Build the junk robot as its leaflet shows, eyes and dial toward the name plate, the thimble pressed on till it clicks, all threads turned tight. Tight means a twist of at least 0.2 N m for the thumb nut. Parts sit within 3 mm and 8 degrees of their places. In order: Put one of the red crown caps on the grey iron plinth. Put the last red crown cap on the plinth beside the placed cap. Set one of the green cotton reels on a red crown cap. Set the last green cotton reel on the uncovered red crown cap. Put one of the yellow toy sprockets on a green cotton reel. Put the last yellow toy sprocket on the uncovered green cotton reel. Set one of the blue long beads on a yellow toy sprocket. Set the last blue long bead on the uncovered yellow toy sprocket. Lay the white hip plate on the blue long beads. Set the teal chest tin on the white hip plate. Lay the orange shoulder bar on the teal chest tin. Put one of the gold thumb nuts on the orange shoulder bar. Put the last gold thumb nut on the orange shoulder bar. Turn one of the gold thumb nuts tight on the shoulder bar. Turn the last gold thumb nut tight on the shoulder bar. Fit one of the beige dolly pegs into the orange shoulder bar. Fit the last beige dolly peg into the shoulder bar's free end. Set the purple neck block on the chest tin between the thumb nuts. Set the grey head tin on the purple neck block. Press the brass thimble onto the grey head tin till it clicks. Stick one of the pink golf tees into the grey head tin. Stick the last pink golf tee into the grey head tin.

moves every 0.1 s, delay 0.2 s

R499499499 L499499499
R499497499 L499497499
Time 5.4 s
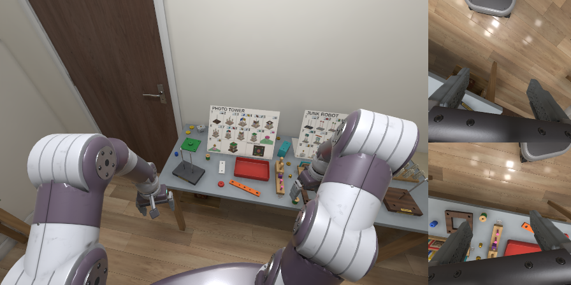C544 R591657342501600500402501480094e566550301 L450668332500600501402500479094e451554293 E489543

R499490499e500491500 L500491499e500491500
R500482498e500483500 L500483498e500483501
R500476498e500478499 L499476498e500478499
R499474499e499477498 L499474499e500477497
R499475499e499478499 L499476499e500478499
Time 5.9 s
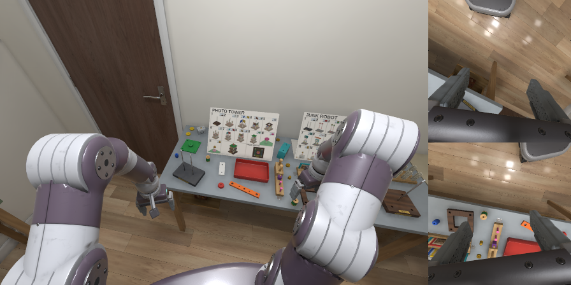C544 R591656342500600500402501480094e566550301 L450668332500600501402500479094e451554292 E489543

R499478499e500479500 L499479499e500479501
R499478499e500479500 L500479499e500479500
R499479499e500480500 L500479499e500480500
R500484498e501482502 L499483499e500483503
R500491498e502488504 L499491499e500489504
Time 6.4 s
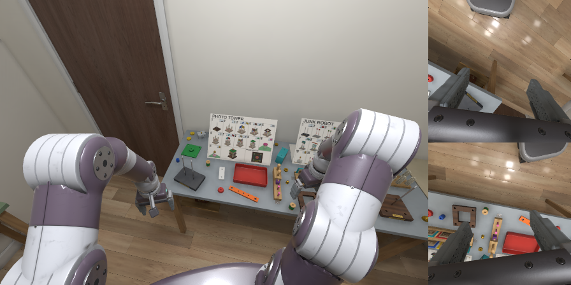C544 R591655343500600500402501480094e565550300 L450667332500600501402500479094e451554292 E489543

hold
hold
R499499499
hold
hold
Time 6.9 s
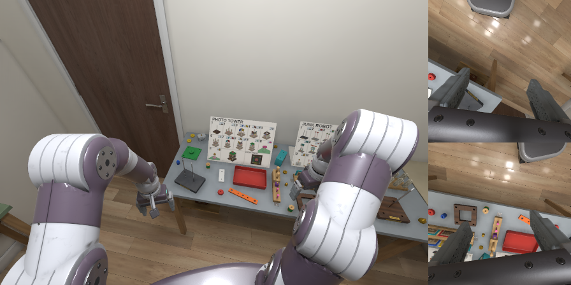C544 R591657342500600500402500480094e566550301 L450668332500600501402500479094e450554293 E489543

E492500
E480500
E473500
E479500
hold
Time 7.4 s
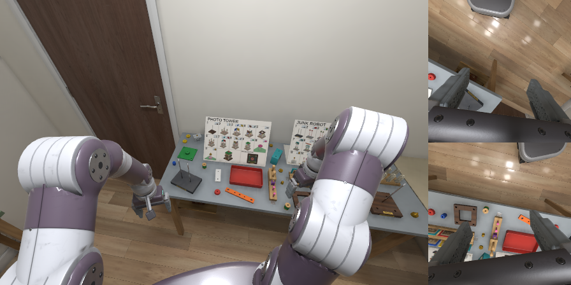C544 R585657346500600500403500475094e562549304 L445668329500600501403500475094e448554290 E486543

hold
hold
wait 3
R508500502500502500500 L499494500500499500500
R517501506500504500500 L496488504500497500500
R527503510500506501500 L489488517500490500500
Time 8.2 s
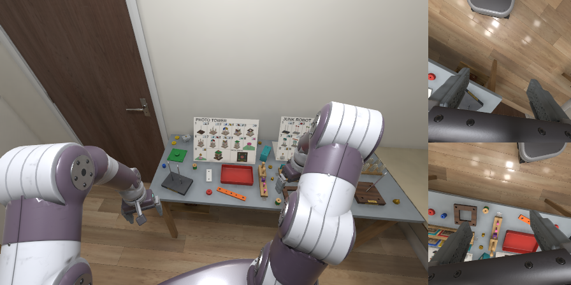C544 R579657351500600500405500470094e558549307 L439668326500600501405500469094e444554287 E483543

R535505513500507500500 L481491530500482500500
R538506515500508499500 L477494537500477500500
R538505516500508499500 L475496540500476500500
R538504515501508500500 L474496540500476500500
R537504514501508499500 L475496538501477501500
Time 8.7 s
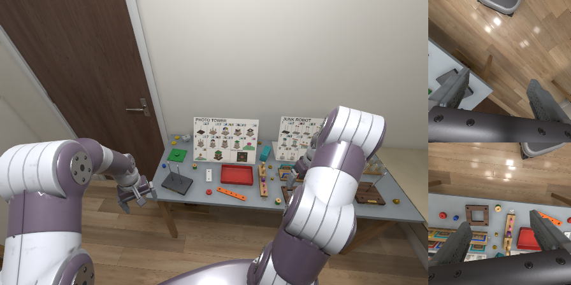C544 R594659357500600500402500481094e567556313 L432663337500600500415500447094e440556291 E483543

R531503511500507499500 L480497530501481501500
R522502507500505499500 L486498521501486500500
R511501503 L492499511501493500500
R503499500501501499500 L496499503501498500500
hold
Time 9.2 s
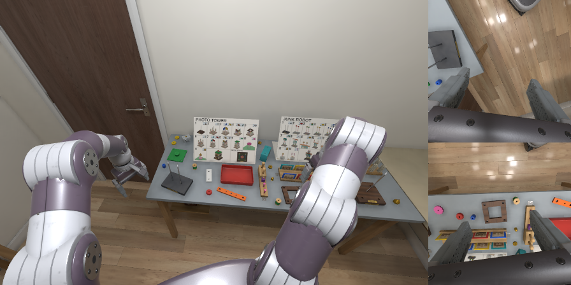C544 R611662364499600499400499494094e577566318 L421662355500600499441500420094e434565300 E483543

hold
hold
hold
R499498499 L500499499
hold
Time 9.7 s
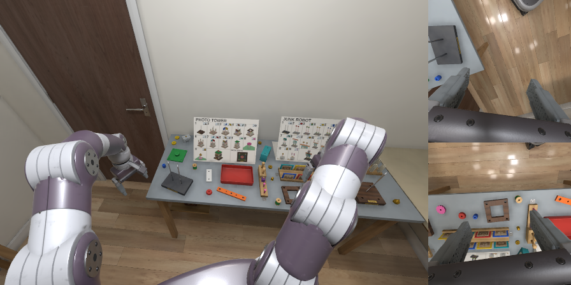C544 R612662365500600500400500495094e577566319 L420662356500600500442500418094e434566301 E483543

hold
R499498498 L499499498
hold
L499499498
B503499500
B511494499
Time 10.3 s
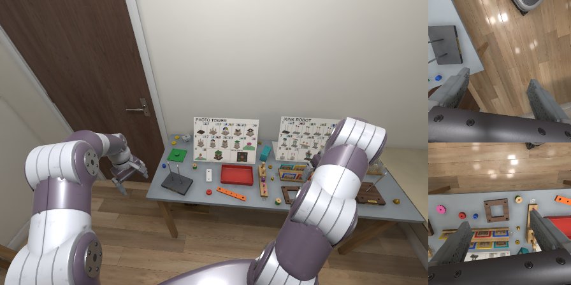C544 R612661365500600500400500495094e577566318 L420662356500600500442500419094e434566300 E483543

B522488498
B533483497
B542478496
B549474496
B554471496
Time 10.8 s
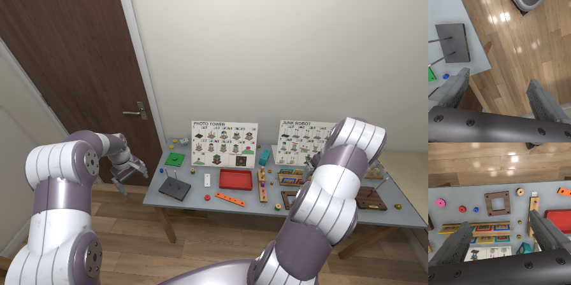C544 R612661366500600501400500495094e577566318 L420661357500600501442501419094e434566300 E483543

B555471495
B554471495
B551473495
B546476496
B538481497
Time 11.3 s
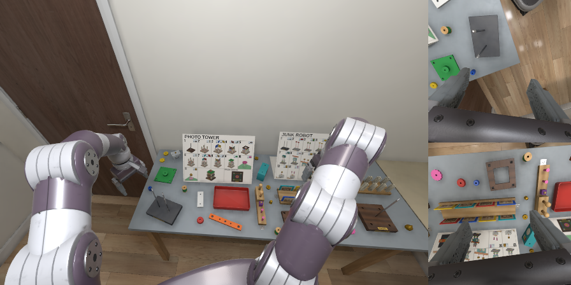C544 R612662364500600500400500495094e576566315 L420662356500600500442500419094e433566296 E483543

B528485498
B517491499
hold
hold
hold
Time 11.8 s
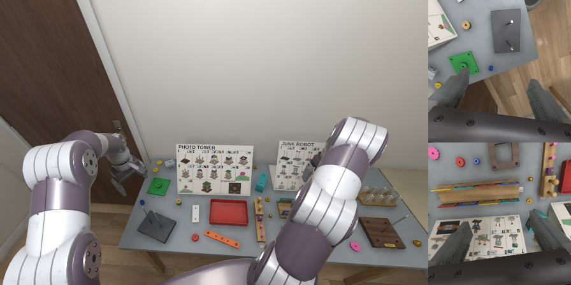C544 R612662363500600500400500495094e577565315 L420662355500600500442500419094e434565297 E483543

hold
hold
hold
hold
hold
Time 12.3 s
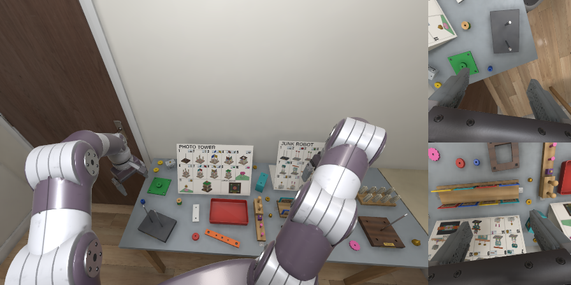C544 R612661365500600500400500495094e577566319 L420662356500600500442500419094e434566301 E483543

hold
hold
R503507494497494500500 L508505494500496500461
R508517489493487499500 L518512488500492500500
R513528482490480498500 L529519481499488499500
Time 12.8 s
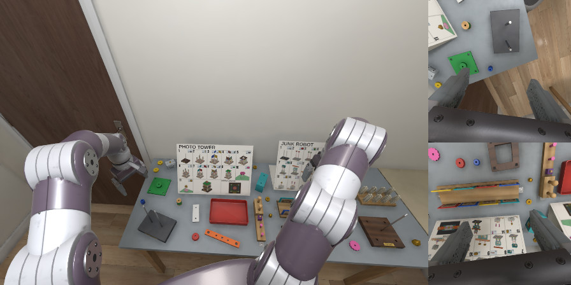C544 R612662364500600500400500493094e577566319 L420662356500600500443500418089e434566301 E483543

R517535477488475497500 L536524475499485498500
R519538475487473495500 L540526472498484496500
R520538476487472493500 L540526472497484493500
R519537476487472491500 L541527472497483489500
R520537477488472490500 L542526473497483486500
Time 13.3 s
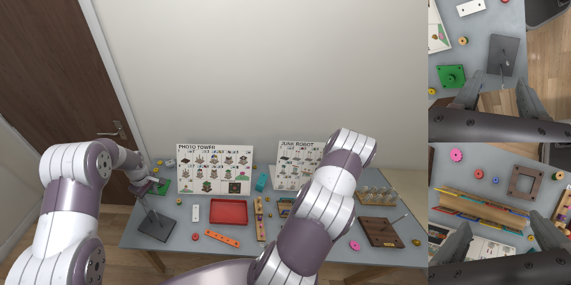C544 R621679354510598480412500453094e582577323 L438674345504600498465500406055e441565300 E483543

R521537478489471489500 L541525474496484482500
R522537478490471488500 L540525476497484478500
R521537479492472487500 L536530480499484477500
R521536481494472486500 L530536484500485477500
R520536482495471486500 L523542489501485479500
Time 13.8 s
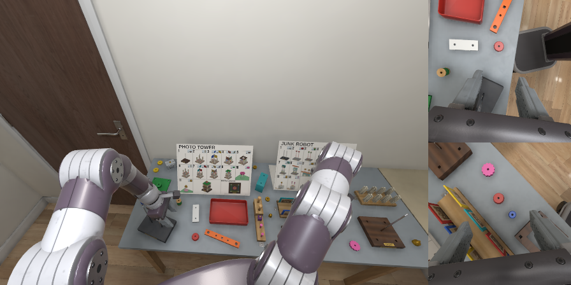C544 R633700343541587473447499415094e584592327 L461689332535594498495500400055e444572302 E483543

R518536483497472486500 L517547494503485481500
R514529487499477488500 L511550497504486484500
R510520491500483491500 L507549498504487487500
R505510495500491495500 L503541499504489491500
L500529501503492494500
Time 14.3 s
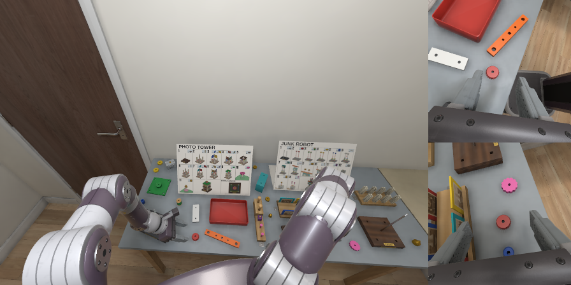C544 R644718335568573493491499400094e587610321 L472714328563576513521499402055e438600307 E483543

L499515501
hold
hold
hold
hold
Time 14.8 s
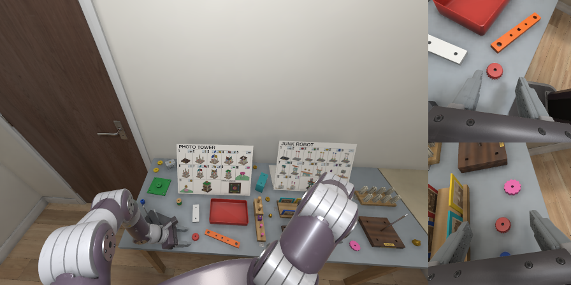C544 R645720335570571497496499400094e587614319 L473725328567571521530499405055e435616306 E483543

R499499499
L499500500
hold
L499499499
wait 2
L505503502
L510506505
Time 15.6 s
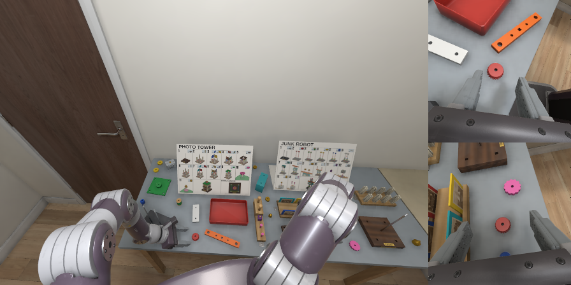C544 R645720335570571497496500400094e587614319 L472725328567571521530500405055e435616306 E483543

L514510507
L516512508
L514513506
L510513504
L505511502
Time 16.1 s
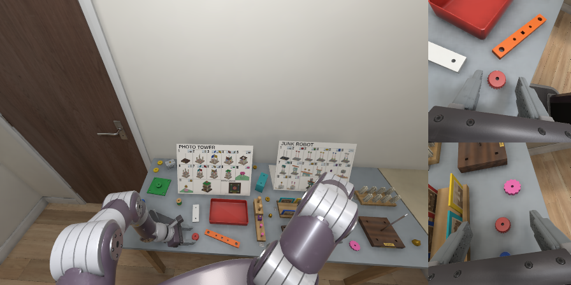C544 R645720335570571497496500400094e587614319 L478729332567571521530500405055e440621307 E483543

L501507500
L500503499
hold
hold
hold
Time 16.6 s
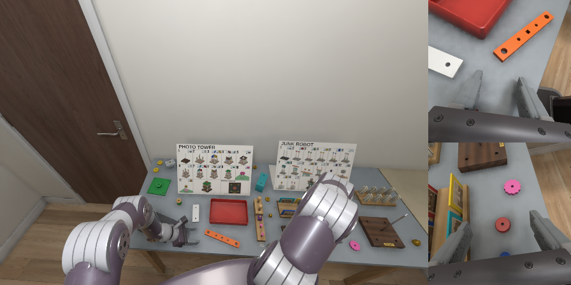C544 R645720335570571497496500400094e587614319 L481735333567571521530500405055e443626308 E483543

L499495499
L499489499
L499483499
L498480498501499500500
L490482495501494500500
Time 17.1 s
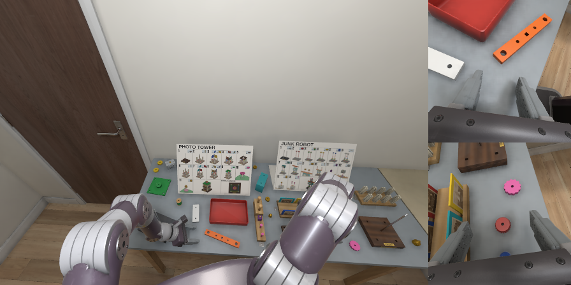C544 R645720335570571497496500400094e587614319 L481732333567571521530500405055e443624308 E483543

L482487490500490499500
L479493489500489499500
L482498491500490500500
L490500495
hold
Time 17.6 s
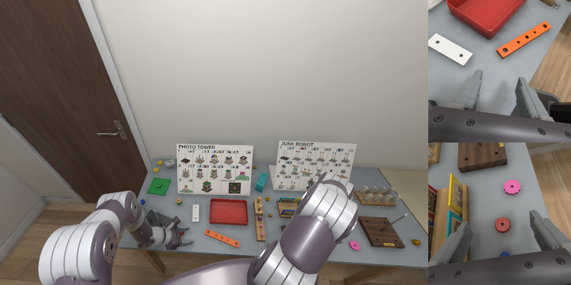C544 R645720335570571497496500400094e587614319 L474725330564571531544500410055e438616305 E483543

hold
hold
L495499499500493500496
L490499499500486500500
L484499500500478500500
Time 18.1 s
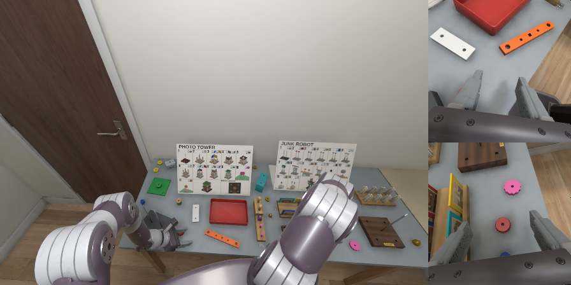C544 R645720335570571497496500400094e587614319 L472725329562571534547500412053e437616304 E483543

L480499501500472500500
L478500500500470500500e508500485
L479500499500470501500e513500480
L482500499500475501500e514500481
L487500499500482501500
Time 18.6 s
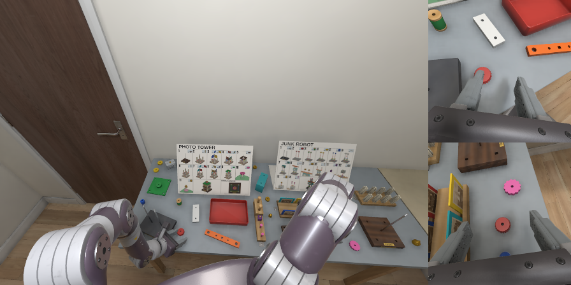C544 R645720335570571497496500400094e587615319 L463725330541571557582500442051e438616298 E483543

L492499499501490501500
hold
L499500499
hold
L500500500500500500497
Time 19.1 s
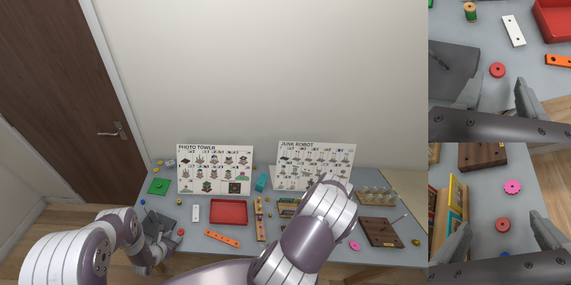C544 R645720335570571497496500400094e587615319 L458725330526571566593501462051e442616293 E483543

L502502505
L503506511
L504509517e506509502
L504511519
L504512516
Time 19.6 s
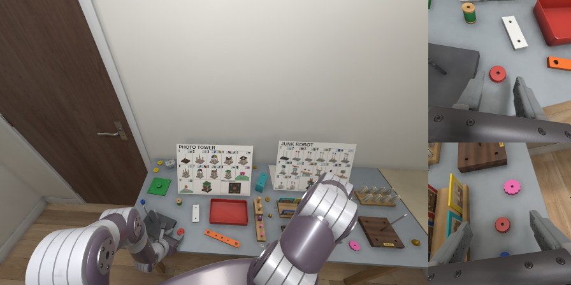C544 R645720335570571497496500400094e587615320 L459727334526571566593501462048e443617294 E483543

L503512511
L501511505
L500507501
L499503499
hold
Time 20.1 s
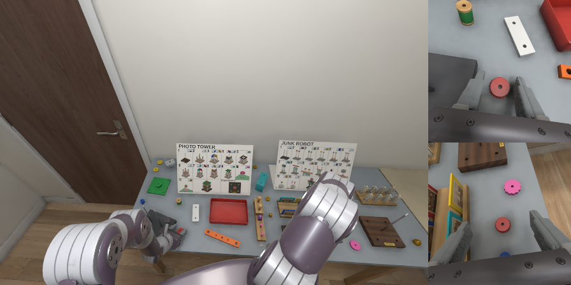C544 R645719335570571497496500400094e587613319 L461733341527571566592500462048e446623296 E483543

hold
Re501500500 Le500500493
hold
hold
L500499499500500500480
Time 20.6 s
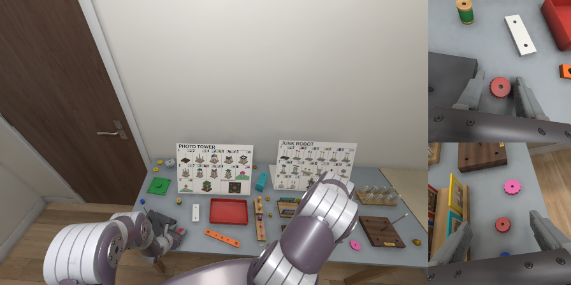C544 R645719335570571497496500400094e587613319 L461733341527571566593500462048e446624294 E483543

hold
hold
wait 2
L499499499500500499492
hold
L499500499500500500500
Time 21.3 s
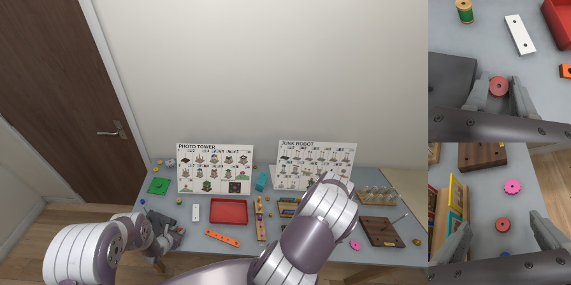C544 R645719335570571497496500400094e587613319 L461733341526571565593500462034e446624294 E483543

hold
L500498499
L500492499500501500500
L499483499500503500500
L497469496500508500500
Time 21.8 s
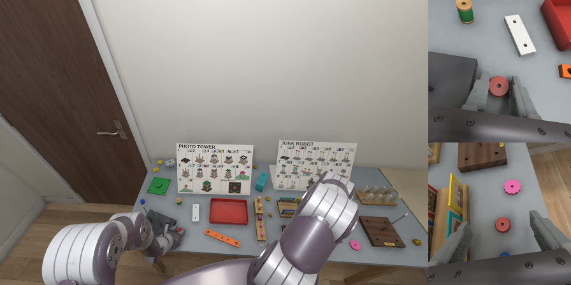C544 R645719335570571497496500400094e587613319 L461733341527571565592500462034e446624294 E483543

L492457492500512499500
L483456487500513499500
L473459483500513499500
L467461483500512499500
L464463487500510499500
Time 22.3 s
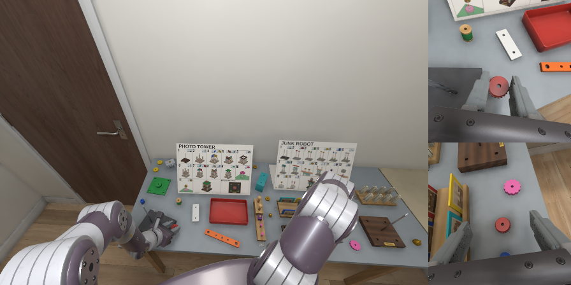C544 R645719335570571497496500400094e587613319 L456714336537571560585500447034e438607292 E483543

L462464495500510499500
L461464503500510499500
L461465510500510500500
L461466515500509500500
L461467518500509500500
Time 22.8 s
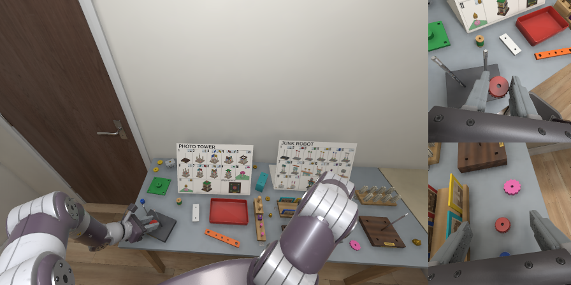C544 R645719335570571497496500400094e587613320 L436694333548571552573500432034e420589286 E483543

L463469520500509499500
L470475517500507500500
L478483512500504500500
L488491506
L496496502
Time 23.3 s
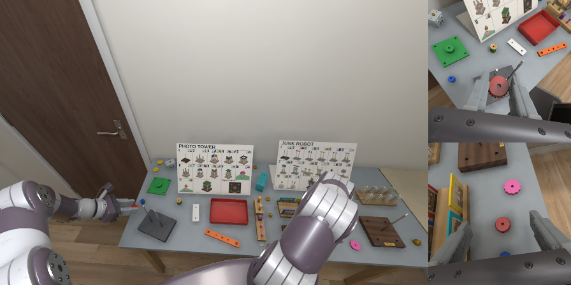C544 R645719335570571497496500400094e588613319 L418679342555571543562500421034e411581287 E483543

hold
L500499499
L501500499
L504500501
L509501504
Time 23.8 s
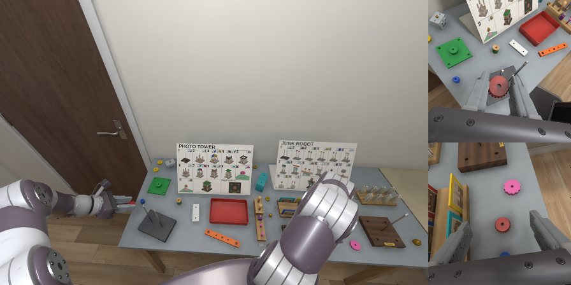C544 R645719335570571497496500400094e587613319 L416677343556571543561500421034e410581287 E483543

L514501507
L517502508
L514505507
L510507504
L505507501501501500500
